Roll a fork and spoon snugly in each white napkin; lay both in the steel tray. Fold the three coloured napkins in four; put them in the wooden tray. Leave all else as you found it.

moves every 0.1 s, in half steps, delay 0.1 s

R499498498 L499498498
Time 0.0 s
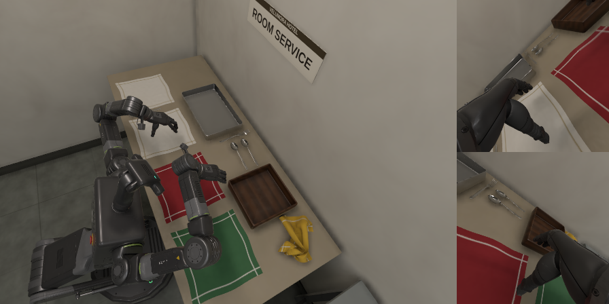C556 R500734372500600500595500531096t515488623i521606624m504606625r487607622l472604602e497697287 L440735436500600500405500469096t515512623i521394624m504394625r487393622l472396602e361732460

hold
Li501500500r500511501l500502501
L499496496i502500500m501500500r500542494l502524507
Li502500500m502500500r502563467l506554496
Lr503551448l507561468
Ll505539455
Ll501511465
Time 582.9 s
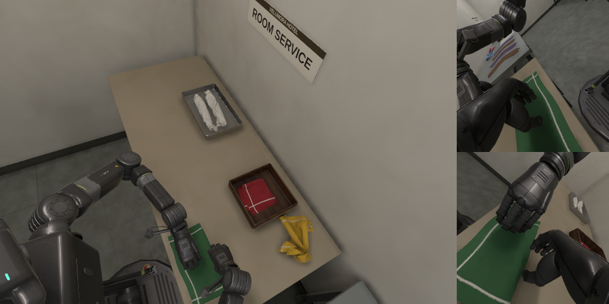C556 R509754290500600498456501590048t515516624i521578625m504579625r487578622l472580609e497723201 L479754292502600495457506590038t515480625i521427625m504427625r487426621l473425610e416712372

R480504532502502501500m500495500 L507502481
R484502523502500501500m500495500 L506500486502500501500
Rt500506499i500497500m500499500 L502500491
R496500501t501512498i500494499m500498499
Rt500501500i500499500m500499500
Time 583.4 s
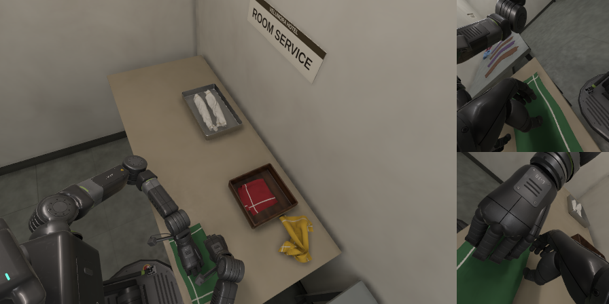C556 R505755298499600501456499590038t515521624i521573625m504574625r487574622l472576609e496725207 L482755288501600497456503590038t515480625i521427625m504427625r487426621l473425610e422713369

Rt500496501i500502500
hold
hold
R497496497
hold
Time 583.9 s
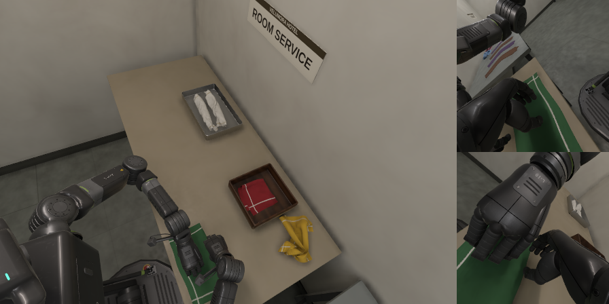C556 R505755298499600501456499590037t515521624i521573625m504573625r487574622l472576609e496725206 L481755287501600497457503590038t515480625i521427625m504427625r487426621l473425610e421713369

hold
R498498499
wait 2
R497508497 L498510499
R495520497 L497520497
R495528497 L497526497
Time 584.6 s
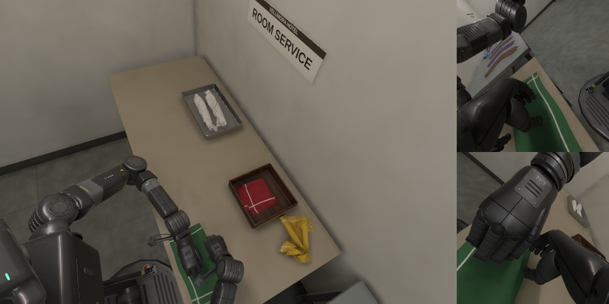C556 R504756298499600501456499590037t515521624i521573625m504573625r487574622l472576609e495725206 L481756287501600497457503590038t515480625i521427625m504427625r487426621l473425610e421714369

R497526497 L499528496
R497526497502502499500 L499528498
R497524497 L499524498
R497514497 L498514499
R499504498500500500500
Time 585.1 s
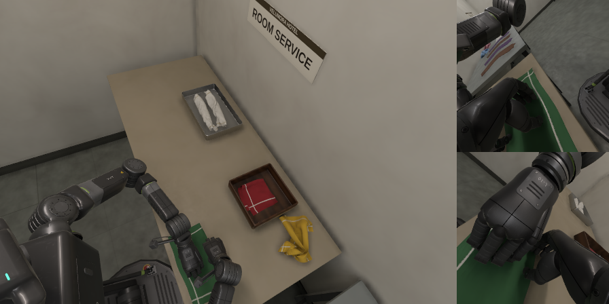C556 R504763298499600502457498590037t515521624i521573625m504573625r487574622l472576609e493728205 L481763287501600497457503590038t515480625i521427625m504427625r487426621l473425610e420717367

hold
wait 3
R498498499 L499500498
R498502499 L499504498
R498504499 L499506498
R499506498 L498506499t500499500
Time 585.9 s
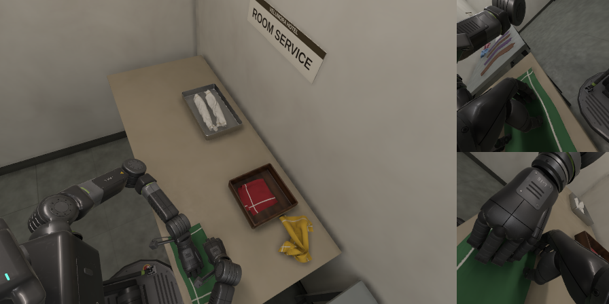C556 R504764298499600502457498590037t515521624i521573625m504573625r487574622l472576609e493728205 L481764287501600497457503590039t515480625i521427625m504427625r487426621l473425610e420717367

R499508498 L498508499t500499499
Rt500499500
L500506500
R499506498 Lt501498500
hold
L499504498499500498500
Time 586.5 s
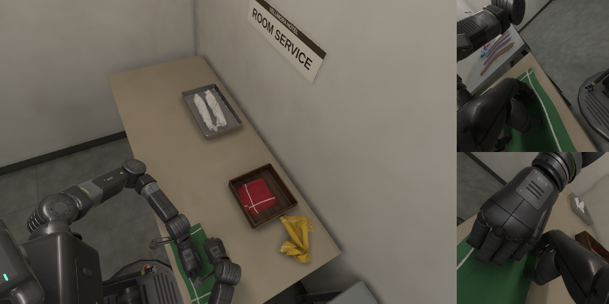C556 R504764298500600501457499590038t515521624i521573625m504573625r487574622l472576609e493728205 L481764287501600498456502590039t515480624i521427625m504427625r487426621l473425610e420717367

Rt500502500i500499500r500495500l500495500 L498506499t501499500i500501500m500501500r500503500l500503500
Rt501510498i500495499m500498499r500494500l500494500 L498506501t501492499i500505499m500503499r500506500l500506500
Rt501518496i500491499m500495499 Lt501485497i500508498m500505498
Rt502520495i500491498m500495499 Lt502481496i500509498m500505498r500504500
R499504498t502519495i500490498m500494499r500498500l500498500 Lt502480495i499510498m500506499r500503500l500503500
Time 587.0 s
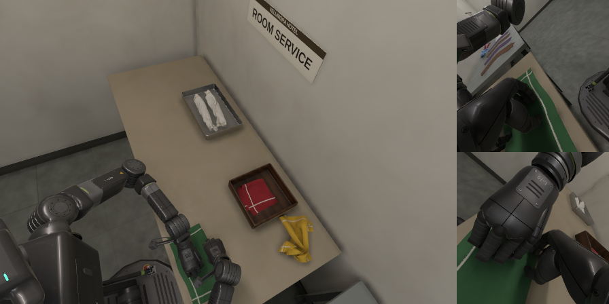C556 R504765298500600501457499590027t515528623i521569624m504571624r487569622l472571609e492728205 L481765287502600498457503590029t515474623i521432624m504429624r487431621l473429610e419717367

Rt501510497m500495499r500496500l500496500 Lt501488497m500505500r500503500l500503500
R501504496t500500501i500498500m500496500r500496500l500496500 L498504501t500497500i500504500r500504500l500504500
Rt499494503i500502501m500497501r500495500l500495500 Lt499504503i500500501m500502501r500505500l500505500
R499506498t498492503i500503502 L498506501t499507503i500499501r500505500
Rt498493503i500503502r500497500l500497500 Lt499507502i500498501r500504500l500504500
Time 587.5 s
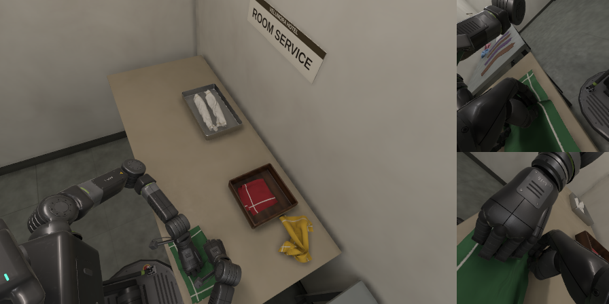C556 R504765298499600502457498590007t517541620i521560623m504565624r487564622l472566609e492728204 L482765287502600497456503590005t516459620i521441623m504436624r488437621l473435610e419717367

Rt499494502r500498500l500498500 Lt500506502r500503500l500503500
R501508496t499495502m500500501r500498500l500498500 Lt500506502i500497502m500500501
R501508496t499495502i500504501r500499500l500499500 Lr500500501
Rt499493502i500505501m500501501r500503500l500503500 Lt500508502i501495502m500498501r500496500l499496500
R501508496t499490502i500506501m500503501r500507500l500507500 Lt500509502i501492501m500496501r500492500l500493500
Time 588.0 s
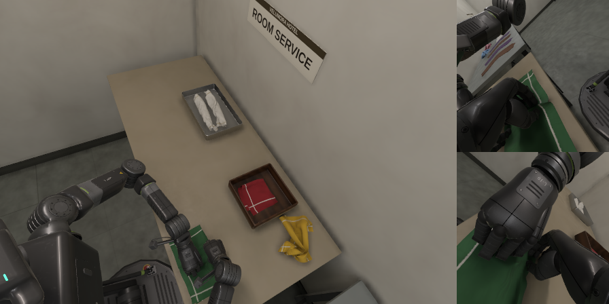C556 R503765298499600503457497590012t516536622i521561624m504564625r487560622l472562609e492728205 L481765287503600497457504590010t515464622i520441624m504437624r487441622l473439610e419717367

Ri500506501r500507500l500507500 Lt500509502m500495501r500492500l500493500
Rt499489502i500505501m500504501 L498506501t500510502i500492501l500494499
R501506496t499489502i500505501 Lt500510502i500494501m500497501
Rt499488502i501504501 Lt500511502m500497500
R501508496t500488502i501504501m499502500 Lt500510502i500497501
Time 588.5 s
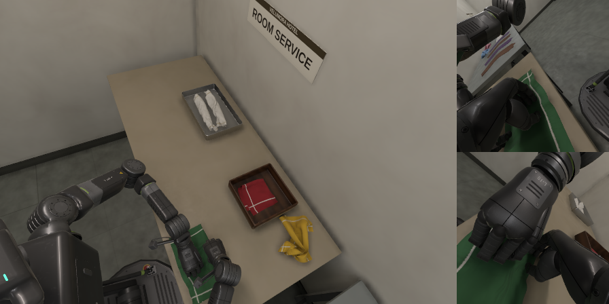C556 R503764298499600502457498590022t515530623i521567625m504567625r487568622l472570609e492728205 L481764287502600497457503590023t515470623i521432625m504432625r487432622l472430609e419717367

Rt500498501i501500500m500499500r500496500l500496500 Lt500503501i500499500m500501500r500503500l500504500
R503508495t501505499i500497499m500498499r500494500l500495500 L497508503t501495499i500503499m500503499r500505500l500506500
Rt501511498i499494499m500496499 Lt502488497i500507498m500505499
Rt501513497i499493499m500496499 L499506502t502483496i500509498m500505499
R499506498t502517494i499491497m500495498 Lt503479492i499512497m501506498
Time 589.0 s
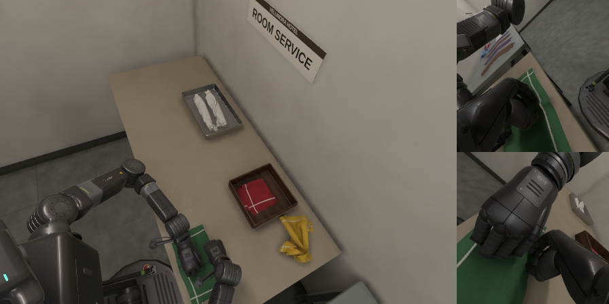C556 R504765297500600502457498590015t515535623i521565625m504565625r487562622l472565609e492728204 L481765287502600498457503590014t515464622i521435624m504435624r487437622l472435609e419717367

Rt502515494i500491497m500495498r500499500l501498500 Lt502483493i499510497m501506498r500501500l500501500
R501504496t501507498i500495499m500497500r500498500l500497500 L498504501t501492497i500507499r500503500l500502500
R501504496t500501501i500497500m500499501 L498506501t500497499i500504499m500502500
R499506496t500498501i500498500r500498500l500498500 Lt500500501i500503500l500502500
Rt499496502i500498500r500497500l500498500 Lt500502501i500501500m500501501r500502500l500502500
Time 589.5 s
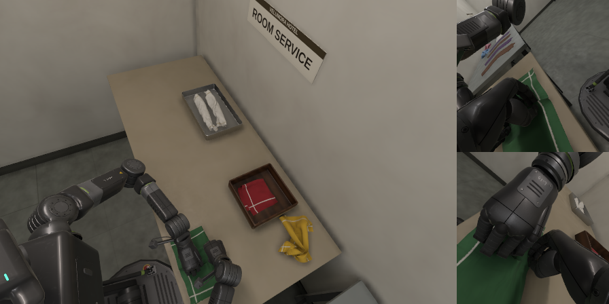C556 R504765297499600502457498590000t516545620i521560624m504561624r487560622l472562609e492728204 L481765287502600497457504590001t516456620i521440624m505439623r487439622l472437609e419717367

Rt499495502l500498500 Lt500502501
R501508496i500500501 Lr500502500l500502500
Rt500502500i500498500m500499500l500499500 Lt500496499i500503500m500502500
Rt500506498i500496499m500498500 L497508503t501492497i500505499m500503499
Rt501513495i500492498m500496499r500499500l500499500 Lt502484493i500510497m500505498
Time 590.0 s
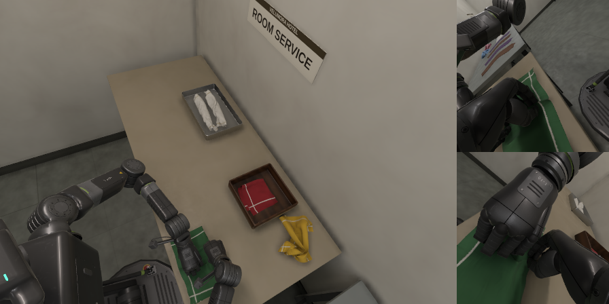C556 R504765297499600503457497590002t516542622i521559624m504560624r487558622l472560609e492728204 L481765287503600497457504590001t516457621i521441624m505440624r487441622l473440609e419717367

R503506495t501515493i500491497m500495499l500499500 Lt502482491i500511496m500505498r500501500l500501500
Rt502519491i499488496m500494498r500499500l500498500 Lt502480491i499512496m500506498
R503508495t502517492i499487495r500498500 Lt502480490i499513496r500502500
Ri499487495m501496498l500498500 L497506503m500506498l500501500
Rt503515492m501495498r500498500 Lt503479489i500514495m500507497r500502499l500502500
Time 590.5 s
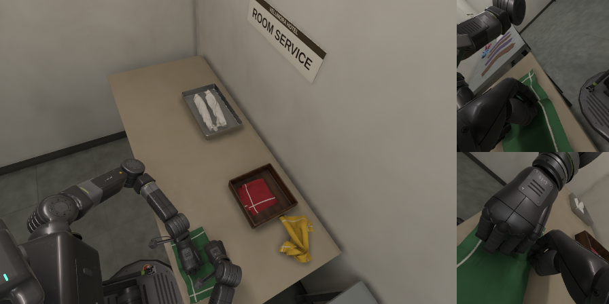C556 R504765297499600502457497590000t515550619i521557624m504556623r487556622l472558609e492728204 L481765287502600497457504590000t516456621i521441624m504441624r487442622l473441609e418717368

R501508496t503515492i499486495r500498500l501498500 Lr500502499
Li499515494
R501508496t503516491m500495498 Lm500507497
Ri499485494l500499500 Lr500501500
Rm500495498
Lt503478489
Rm500495498r500499500
R501506496
R501500496 L501500502503500503500r500501500l500501500
R501492496496498499500t503517491 L501492502503498503500
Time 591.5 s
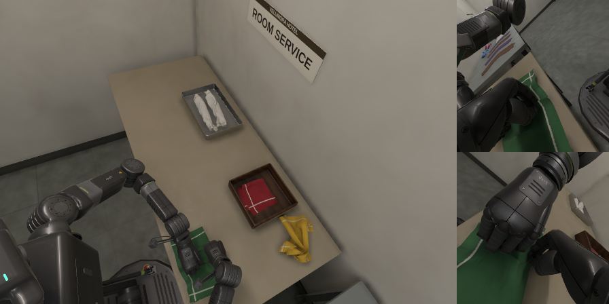C556 R504765297499600502457498590000t515550619i520557625m504554623r487553622l473555609e492728204 L481765288502600497457504590000t516455621i520440624m504442624r487444622l473443609e418717368

R499484498 L500484500i500516494m501507497
R498478499m500496499 L499478498
R498474499i499484494l500499500 L499474498
R499472498t500488506i500500501m500502502r500498500 L499472498r500501500
R499480498t500491506i501497501m500498502r500495500l500495500 L499480498m500508497
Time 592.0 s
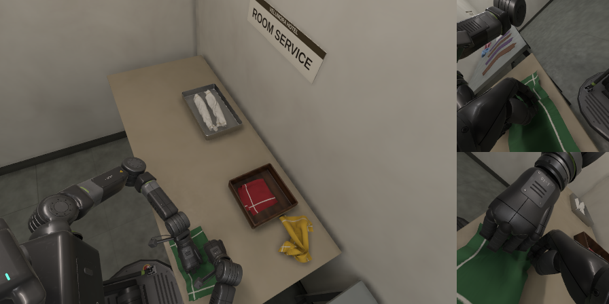C556 R504760296500600500456499590000t514552619i520557625m504553623r487552622l473554609e494727204 L481760288501600498456502590000t517455621i521440625m505442624r487445622l473444609e420716368

Ri501495500r500499500l500499500 L498490499501500502500
Ri500493499m500497500 L498498499
Rt502511496i499491497m501497498 Lt502478489
Rt502515494i499491496m501496498 L498498499
R498496499t502512495i499494497m500498499r500501500l500501500
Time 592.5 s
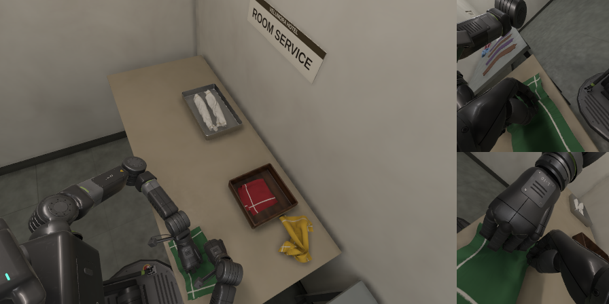C556 R504759296500600500456499590000t515544624i521553626m504551625r487551622l473553609e494726204 L481759288500600498456502590000t517455621i522440625m504443624r487446622l473444609e420715368

R498494499502500499500t501504498i500497498m500499499r500501500l500502500 Li499517494
R498492501t500492500i500503500m500505500r500506500l500506500 Ll500501500
R498492501502502501500t500487501i500508501m500504500r500508500l499508500 Lt502477488
R498492499t500491501i500505501m500506501r500506500l500505500 Lm500508497r500501500
R499492498500500500500t500492501i500505500m500506501r500505500l500505500
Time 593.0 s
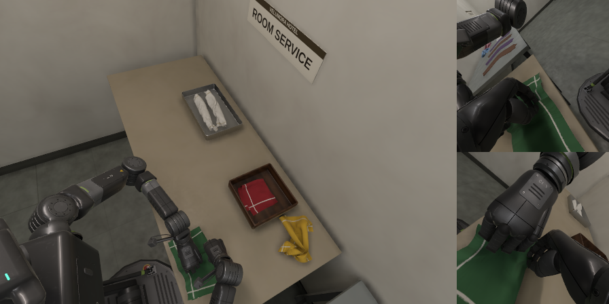C556 R504757297499600502457498590005t514537624i521559626m504555625r487558622l472560609e494726204 L481758288500600498456502590000t517455622i522441625m504443625r487446622l473444609e420715368

R499494498m500506500r500504500l500504500
Rt501494500i500505499m500507500r500506500l500506500 Li498517493m500509496l500501500
R498496499t501497500i500503500m500504500r500504500l500504500
Rt500492500i500508500m500508500r500508500l500508500 L499498498
Rt500488500i500512500m500512500r500510500l500511500
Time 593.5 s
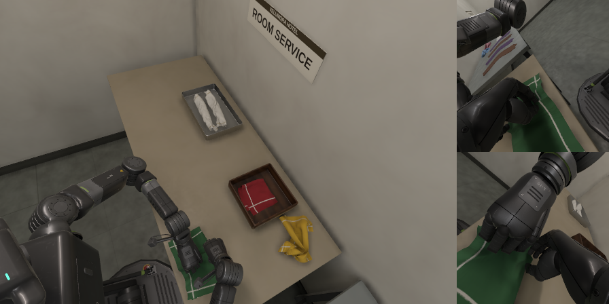C556 R504756297499600502456498590019t515530624i521564625m504564625r487565622l472567609e495726204 L481758288500600498456502590000t517455622i522441625m503443625r487447622l473445609e420715368

Rt500488500i500511500m500511500r500510500l500511500
Rr500507500
Rt500497500
hold
hold
hold
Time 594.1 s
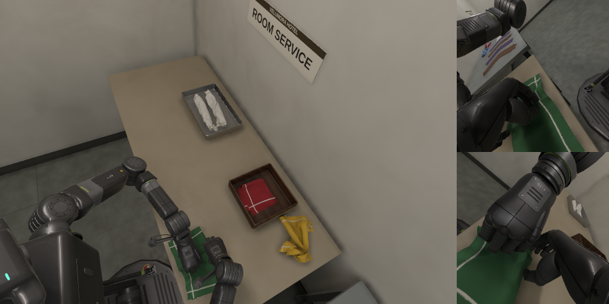C556 R504756297499600502456498590044t515517624i521576625m504576625r487576622l472579609e495726204 L481758288500600498456502590000t517455622i522441625m503443625r487447622l473445609e420715368

R498502499 L498500499501500498500
R496508499
R494514500 L498504499503500495500
R492520500 L498504499504500493500
R492522500 L497506497504500491500
R494522500 L497504497504502491500
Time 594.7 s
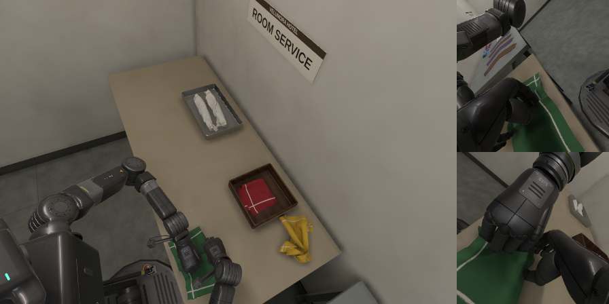C556 R503760297499600502456498590044t515517625i521576625m504576625r487576622l472579609e494727204 L481759288504600500456502590000t517455622i522441625m503443625r487447622l473445609e419715368

R498516499 L498504499502502493500
R498510499 L498502499503500495500
hold
hold
hold
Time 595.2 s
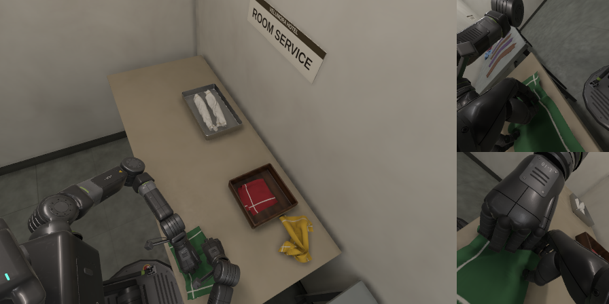C556 R502764297499600502456498590044t515517625i521576625m504576625r487576622l472579609e492728204 L481761288509600502456502590000t517455622i522441625m503443625r487447622l473445609e418716368

R499498498
R499502498
R499504498
R498504499
R498504501
hold
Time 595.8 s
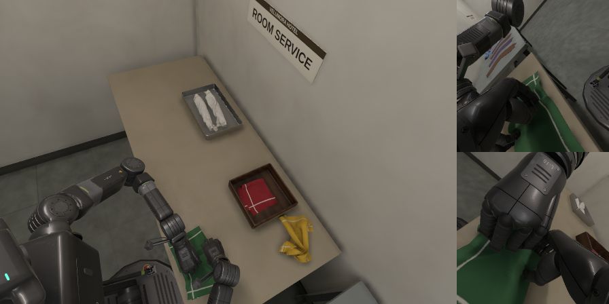C556 R502764297499600502456498590044t515517624i521576625m504576625r487576622l472579609e492729204 L481760288509600502456502590000t517455622i522441625m503443625r487447622l473445609e418716368

R499504498
hold
Rt500503500i500499500m500499500r500497500l500497500
Rt500507499i500497499m500498499r500494500l500493500
Rt501511498i500495499m500497499
Rt501511498i500495499r500496500
R499504498t501512498i500494500m500497500r500498500
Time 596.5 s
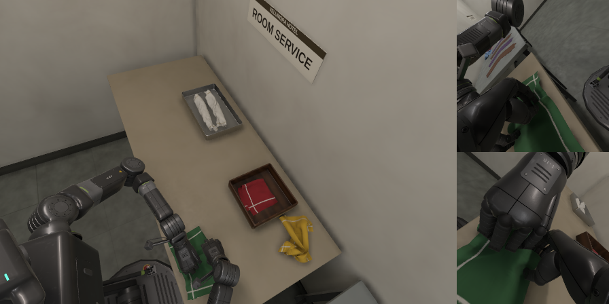C556 R502764297500600501456499590037t515522624i521573625m504574625r487571622l472573609e492729204 L481761288509600502456502590000t517455622i522441625m503443625r487447622l473445609e418716368

Rt501512498i500493499m500496500r500498500l500498500
R499504496t500508499m500496500r500497500
Rt500502500i500497500m500497500r500496500l500496500
Rt499497502m500498501r500496500l500496500
R499504498t499495502i500501501r500497500l500496500
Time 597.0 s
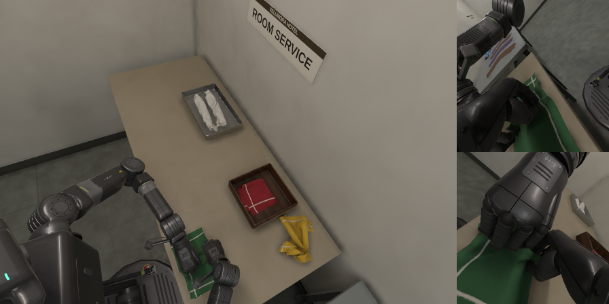C556 R502765297499600502456498590017t516536621i521565624m504569624r487567622l472570609e492729204 L481760288509600502456502590000t517455622i522441625m503443625r487447622l473445609e418716368

Rr500498500
Rt500494501i500502500m500501500r500501500l500501500
R501506496t499491502i500504501m500502501r500505500l500505500
Rt499490502i500505501m500503501r500506500l500506500
Rt499490502r500505500
Rt500490501i500503500m500503500
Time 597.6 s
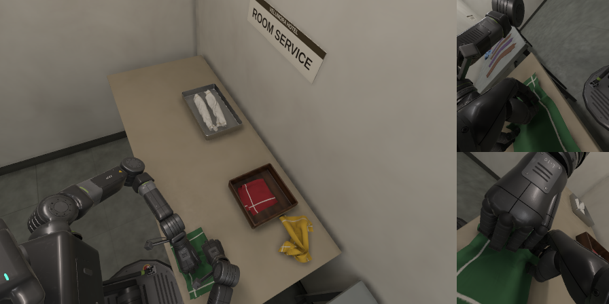C556 R502764297499600502456498590023t515531623i521568625m504569625r487569622l472570609e492729204 L481760288509600502456502590000t517455622i522441625m503443625r487447622l473445609e418716368

R501506496t500490501i500502500m500502500
Rt500490501
R501504496t500495501r500497500l501498500
Rt501506500i500496500m500498500r500495500l501496500
Rt502516497i500492498m500496499
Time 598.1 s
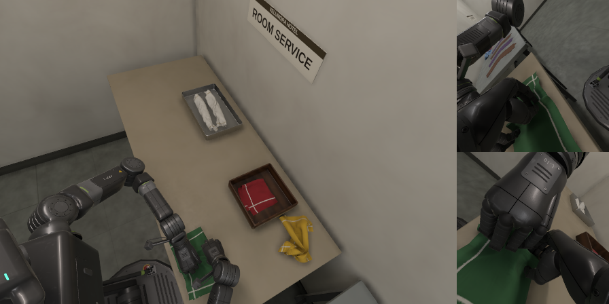C556 R502764297500600502456498590033t515524624i521571625m504571625r487570622l472572609e492729204 L481761288509600502456502590000t517455622i522441625m503443625r487447622l473445609e418716368

Rt502525493i499487497m500493498
Rt502523492i499488497m500493498r500497500l500497500
R499502498t501513495m500495499r500497500l500496500
R499502498t500502500i500496499m500497500r500496500l500496500
R499504498t500497502i500498500m500499501r500496500l500496500
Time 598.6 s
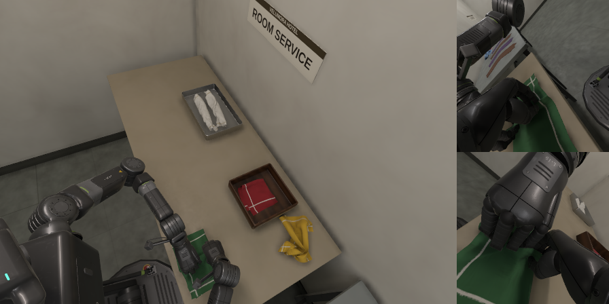C556 R502765296499600502456498590001t517546618i520560623m504563623r487564622l473566609e492729203 L481760288509600502456502590000t517455622i522441625m503443625r487447622l473445609e418716368

Rt499494503i500500501m500500501
Rt499493503i500501501r500497500l500498500
Rt499494502
Rt500494502i501503501m500501501r500501500l500501500
R501506496t499492503i501505502m500503502r500503500l500502500
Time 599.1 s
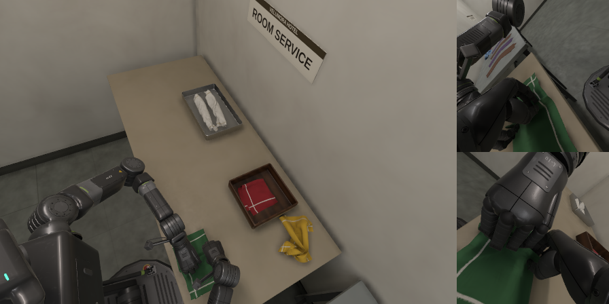C556 R502765297499600502456498590007t516539622i520559624m504562624r487559622l473562609e492729203 L481760288509600502456502590000t517455622i522441625m503443625r487447622l473445609e418716368

Rt500497501i500503501m500502501r500500499l500499500
R501506496t500502500i500499500m500500501r500498500
R501506496t500504499m500499500
Rt501507498i500497499
R499504496t501513495i500493498m500497499l500499500
Rt502517493i500491497m500495499r500499500
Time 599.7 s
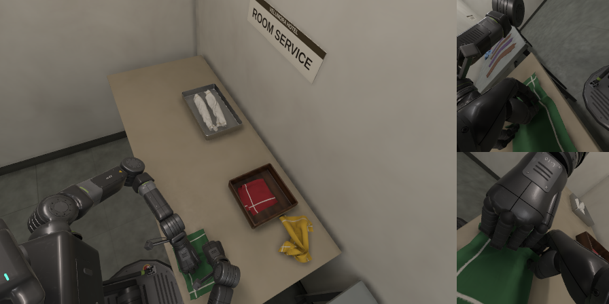C556 R502765296499600502456498590005t516541622i521559624m504562624r487559622l473561609e492729203 L481761288509600502456502590000t517455622i522441625m503443625r487447622l473445609e418716368

R501504496t503519491i499488496m500494498
Rt503520490l500499500
Rt503520490i499487495m500494498r500498500
Rt503520490i500486495l500498500
hold
R501506496t503521490i499485495m501494498
Rr500498500l500499500
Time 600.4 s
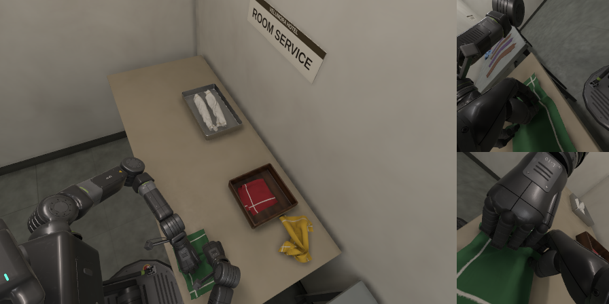C556 R502765296499600502456498590000t516545621i521559624m504559624r487557622l473559609e492729203 L481760288509600502456502590000t517455622i522441625m503443625r487447622l473445609e418716368

R501504496t503521489m501493497
Rt503522489i500484494l500499500
R501506498m500493497l500499500
hold
Ri499483494m500492497r500499499
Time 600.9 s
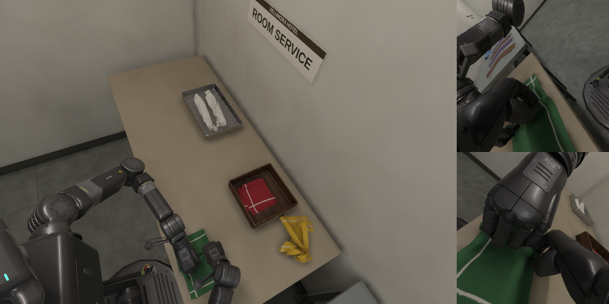C556 R503765296499600502456498590000t516545621i521560625m504559624r487556622l473557609e492729203 L481760288509600502456502590000t517455622i522441625m503443625r487447622l473445609e418716368

R499504496498500499500
R499498498495500497500l500499500 L500496500502500501500
R499492498495500497500t503523488r500499500 L500494500
R499486498 L501488498502500501500
R499480498i500483493r500499500 L499482498
R498468499 L499472498
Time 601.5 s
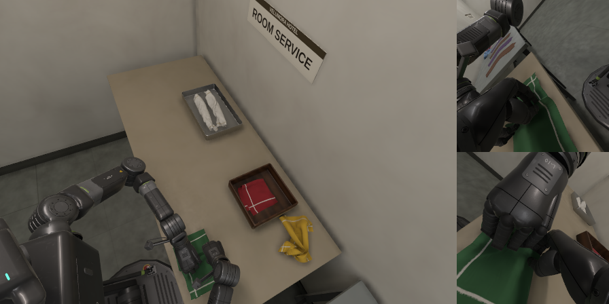C556 R503763296500600500456500590000t516545622i520559625m504558624r487555622l472556609e493728203 L481760288508600504456500590000t517455622i522441625m503443625r487447622l473445609e419716368

R498458499 L500462500
R498450499 L500452500
R499446498 L498446499
R499444498498500501500 L500444500
R499442498 L499444498
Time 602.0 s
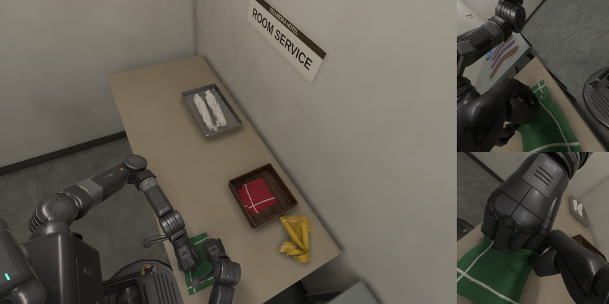C556 R502753296500600500456500590000t516544622i522559625m504558624r487555622l473556609e496725204 L481749288508600504456500590000t517455622i522441625m503443625r487447622l473445609e422712370

R498444499500502500500 L499444498
R498444499 L498444499
R498444499500502500500 L498444499
R500442500500502500500 L500442500
R504444501 L502444501500502500500
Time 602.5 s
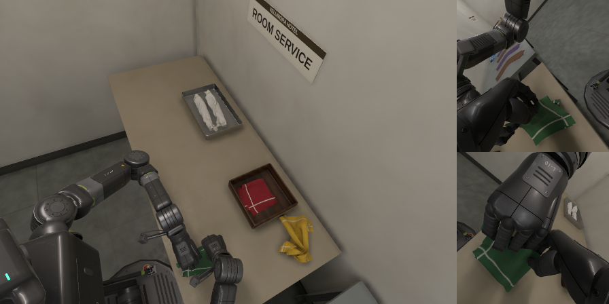C556 R502738296500600499457501591000t516544622i522559625m504558624r487555622l473556609e500719206 L481735288508600504456500590000t517455622i522441625m503443625r487447622l473445609e427706371

R508444500501504498500 L509444502501502498500
R515444500501506496500 L516446504503504497500
R519448501503508495500 L520448505503504495500
R524458504503508495500 L524458504503506495500
R530466502503508495500 L528464505
